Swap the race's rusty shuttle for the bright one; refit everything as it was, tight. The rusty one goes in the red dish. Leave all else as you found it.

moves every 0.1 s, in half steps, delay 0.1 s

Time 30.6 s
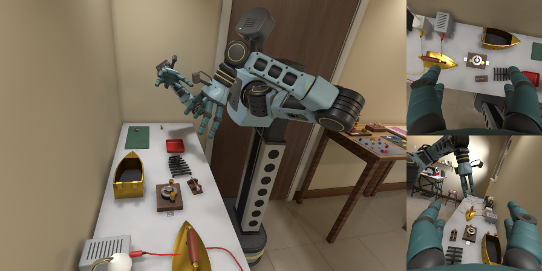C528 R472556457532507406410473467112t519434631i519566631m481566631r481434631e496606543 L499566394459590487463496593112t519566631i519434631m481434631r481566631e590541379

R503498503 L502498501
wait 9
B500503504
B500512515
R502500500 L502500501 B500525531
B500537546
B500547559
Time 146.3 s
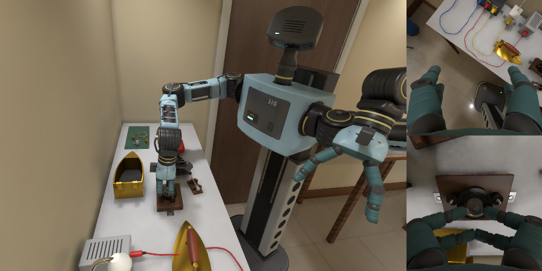C528 R473637393492600498522500402022t519482610i519520610m481506603r481495603e471571469 L566566325469590470426496567112t519566631i519434631m481434631r481566631e655542351

hold
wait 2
Rt500510494i500484489m500496497r500503497
Rt500502499i500496498m500499499r500501499
Rt500498500i500502500m500502500r500499500
Rt500496500i500504500m500504500r500497500
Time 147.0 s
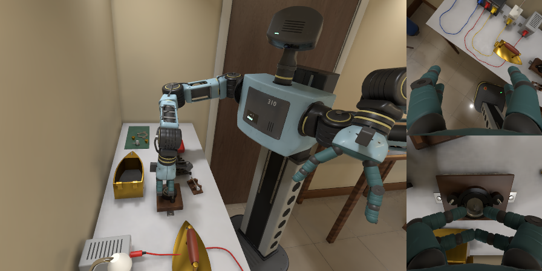C528 R473636393492600499522500402023t519482610i519520610m481507604r481494604e471571469 L566566325469590470426496567112t519566631i519434631m481434631r481566631e655542351

Rt500493500i500506501m500509501r500491501
Rt500497499i500504499m500511503r500487503
Ri500500499m500510504r500488504
Ri500498499m500507504r500491504
R500496502m500505503
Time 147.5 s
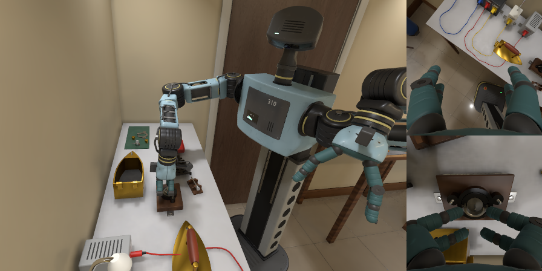C528 R473636393492600499522500402032t519477609i519525610m481518607r481482607e471571469 L566566325469590470426496567112t519566631i519434631m481434631r481566631e655542351

R500490502
R500480502r500498501
R500468502
R497458507500502498500t500495503i500505502m500506503r500494503
R491454523500506498500i500505503r500494503
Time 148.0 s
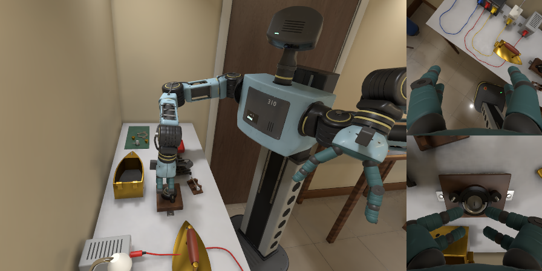C528 R473633393492600498522500402030t519477609i519523609m481522609r481478609e471570469 L566566325469590470426496567112t519566631i519434631m481434631r481566631e655542351

R482456545500516498500t500496503m500505503r500495503
R467464578498528500500
R451472608498540500500
R442482629498550499500e489486622
R438490640498554499500
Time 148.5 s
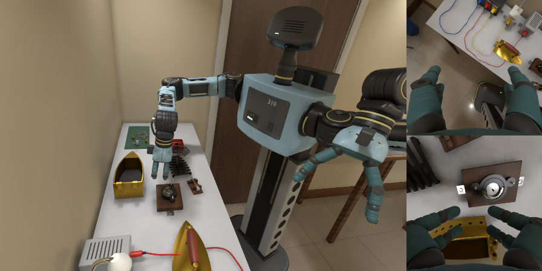C528 R467626405492600498506499400040t519472613i519528612m481528613r481472612e468567480 L566566325469590470426496567112t519566631i519434631m481434631r481566631e655542351

R437496644500556498500
R438498646500556498500
R438500646500556498500
R438500646500556498500
R438500646499556496500
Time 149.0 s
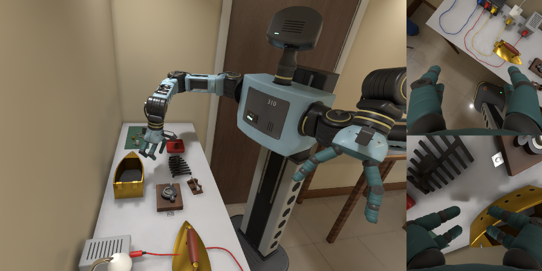C528 R455625433493600499468497405040t519472613i519528612m481528613r481472613e471565506 L566566325469590470426496567112t519566631i519434631m481434631r481566631e655542351

R440500646499556496500
R441500645499556496500
R443500643500556498500
R443500643500556498500
R443500643500556498500
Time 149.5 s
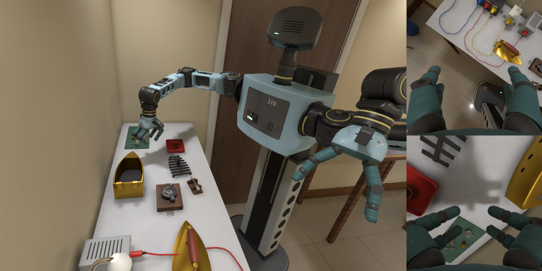C528 R443625462495600500435497424040t519472613i519528612m481528613r481472613e481563527 L566566325469590470426496567112t519566631i519434631m481434631r481566631e655542351

R443500643499556496500
R443502641499556496500
R444504638499554496500
R447512634499552496500
R453520622500548498500
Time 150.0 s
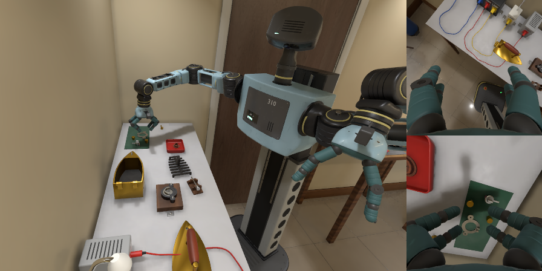C528 R432626490499600500411499455040t519472613i519528612m481528613r481472613e490560538 L566566325469590470426496567112t519566631i519434631m481434631r481566631e655542351

R461530604501542498500
R473536576502530500500
R481538550502520500500
R490534527
R497526513500506500500
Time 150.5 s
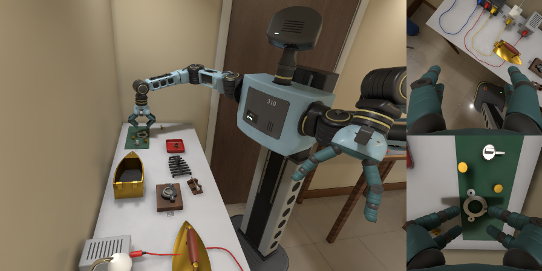C528 R425632508501600500403501477040t519472613i519528612m481528613r481472613e492560540 L566566325469590470426497567112t519566631i519434631m481434631r481566631e655542351

R501516504
hold
hold
hold
hold
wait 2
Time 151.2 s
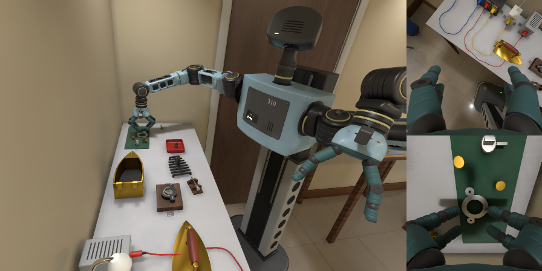C528 R425635508501600500402501479040t519472613i519528612m481528613r481472613e492561539 L566566325469590470426497567112t519566631i519434631m481434631r481566631e655542351

R502498500
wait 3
R502498500
hold
hold
R502514500500500502500
R502528500
R502540500
R500542500
R502538500
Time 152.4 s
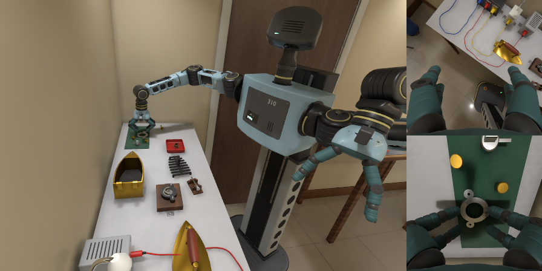C528 R425639508500600500402500479040t519472613i519528612m481528613r481472613e491562539 L566566325469590470426497567112t519566631i519434631m481434631r481566631e655542351

R502532500
R502522500
R502514500
hold
R502502500
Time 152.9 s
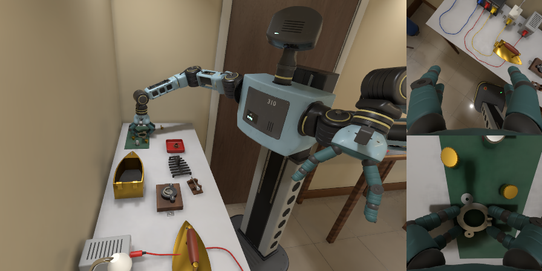C528 R425645508500600500402500479040t519472613i519528612m481528613r481472613e490563538 L566566325469590470426497567112t519566631i519434631m481434631r481566631e655542351

hold
Rt500503497i500497497m500497497r500503497
Rt500502499i500496499m500496499r500504499
Rt500504499i500494498m500494498r500506498
Rt500504498i500494497m500494497r500506497
Ri500494496m500493496r500507496
Rt500505497i500493496m500492496r500508496
Ri500492496r500509496
Ri500491496m500491496
Rt500506497i500490495m500490495r500510495
hold
Rt500507496i500489494m500488494r500512494
hold
Rt500508496i500487493m500487493r500513493
R502496501
R502490501t500509495i500486492m500486492r500515492
R502482501
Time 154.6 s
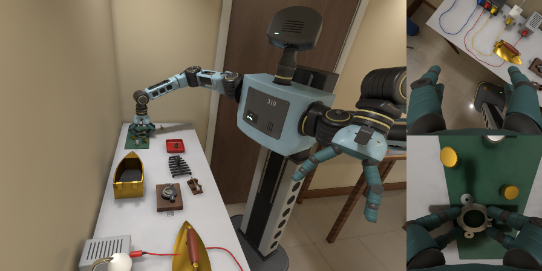C528 R425645508500600500402500479035t519474611i519526611m481526611r481474611e490563538 L566566325469590470426497567112t519566631i519434631m481434631r481566631e655542351

R502472500t500510495i500485491m500484491r500516491
R502460500
R503448495t500511494i500483490m500483490r500517490
R513436478
R526422453t500512494i500482489m500481489r500519489
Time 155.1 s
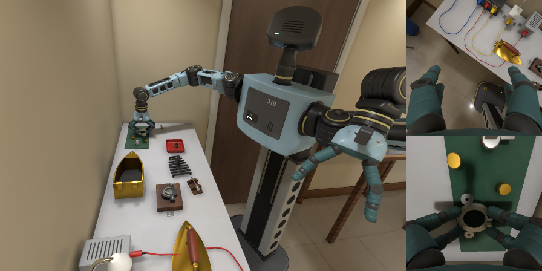C528 R425640508500600500402500479035t519474611i519526611m481526611r481474611e491562539 L566566325469590470426497567112t519566631i519434631m481434631r481566631e655542351

R541422421
R556436388t500513493i500481488m500480488r500520488
R567456365
R572476352t500513492i500480487m500479486r500521487
R575488347t500514492i500479486m500478486r500522486
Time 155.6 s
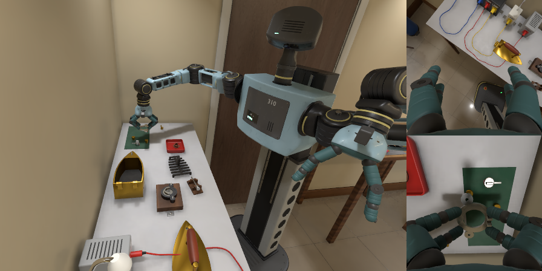C528 R432627492499600500402499479035t519474611i519526611m481526611r481474611e491560539 L566566325469590470426497567112t519566631i519434631m481434631r481566631e655542351

R577496344
R579498346t500515491i500478485m500477484r500523485e446518437
R579500346e443520425
R579500346i500477484m500476483r500524484e440516409
R577500346e443524396
